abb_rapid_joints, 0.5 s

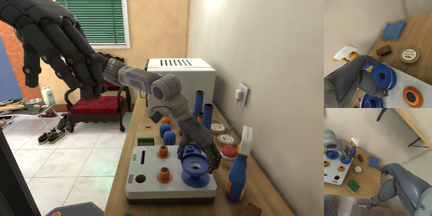R joints 85 104 -35 137 104 -110 81, 290 -271 412, 0 0 -100, 90 -44 0, 96, tips 15 -12 123, 21 106 124, 4 106 125, -13 107 122, -28 104 102. L joints -10 61 -66 54 42 -55 18, 562 -166 119, -1 0 -100, -74 67 1, 82, tips 15 2 125, 24 -94 125, 6 -96 125, -10 -43 56, -22 -42 51. Torso joints 569. Base. Camera 384 -543 488, 18 89 -43, 98 -20 0
T_ROB_R: MoveAbsJ [85.4,104.0,-34.6,137.1,103.9,-110.4,81.4], vmax, fine, tool0;
T_ROB_R: g_MoveTo 96.0;
T_ROB_R: Set_thumb [14.9,-12.1,123.0];
T_ROB_R: Set_index [21.1,105.7,124.2];
T_ROB_R: Set_middle [3.9,106.3,125.3];
T_ROB_R: Set_ring [-12.5,106.7,121.6];
T_ROB_R: Set_little [-28.2,104.4,102.2];
T_ROB_L: MoveAbsJ [-9.9,61.0,-66.0,53.5,42.2,-54.5,18.4], vmax, fine, tool0;
T_ROB_L: g_MoveTo 82.0;
T_ROB_L: Set_thumb [14.8,2.1,124.5];
T_ROB_L: Set_index [23.9,-94.2,125.4];
T_ROB_L: Set_middle [6.1,-95.7,125.4];
T_ROB_L: Set_ring [-10.0,-43.1,55.7];
T_ROB_L: Set_little [-21.8,-41.9,50.6];
Set_torso [568.6];
Set_base [0.0,0.0,0.0];

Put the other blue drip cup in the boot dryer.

T_ROB_R: Set_thumb [14.9,-12.0,123.1];
T_ROB_R: Set_ring [-12.6,106.7,121.6];
T_ROB_L: MoveAbsJ [-10.5,60.9,-66.0,52.6,42.0,-53.6,18.3], vmax, fine, tool0;
T_ROB_L: g_MoveTo 67.1;
T_ROB_L: Set_thumb [15.9,-21.2,125.0];
T_ROB_L: Set_index [22.7,-80.6,126.3];
T_ROB_L: Set_middle [6.2,-84.3,125.2];
T_ROB_L: Set_ring [-10.2,-43.3,55.5];
T_ROB_L: Set_little [-21.4,-41.9,50.6];
Set_base [0.0,0.1,0.0];
